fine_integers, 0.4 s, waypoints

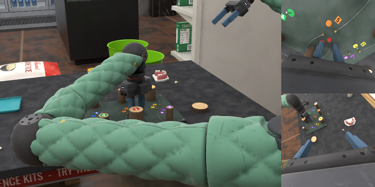R 784 -367 287, 30 68 -66, 86 -49 -11, 110. L 768 73 26, -3 0 -100, 7 -100 0, 30. Camera -129 729 555, 74 -55 -38, -61 -80 -2
78437,-36698,28744,-21785,-11967,-8876,11000,76793,7332,2603,31371,1075,-476,3028

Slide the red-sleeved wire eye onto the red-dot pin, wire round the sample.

78435,-36692,28750,-21789,-11979,-8887,11000,76709,7290,7738,31128,423,1788,3028
